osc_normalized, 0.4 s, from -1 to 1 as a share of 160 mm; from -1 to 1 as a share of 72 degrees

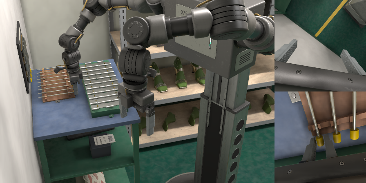R 336 -629 30, 0 0 -100, -45 -89 0, 21. L 600 185 414, 0 0 -100, 0 100 0, 110. Base. Camera 1184 882 1105, -54 -64 -54, -75 66 -2

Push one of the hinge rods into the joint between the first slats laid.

[0.000, -0.001, 0.022, 0.000, 0.000, 0.000, 0.87, 0.000, 0.000, 0.000, 0.000, 0.000, 0.000, -1.00, 0.000, 0.000, 0.000]
